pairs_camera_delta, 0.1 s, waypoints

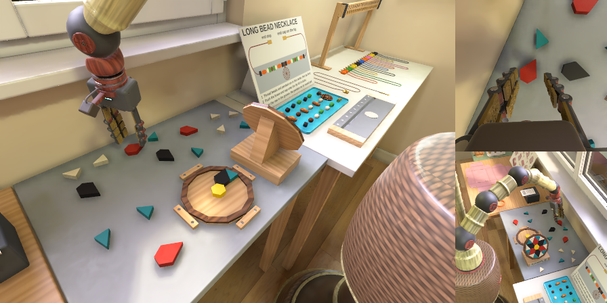R -261 -40 623, -10 61 79, 96 26 -8, 48. Camera 1202, 5 -77 -64

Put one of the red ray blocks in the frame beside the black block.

position x=-3 y=-1 z=+1 rotation rx=+0.6 ry=-0.9 rz=-0.1
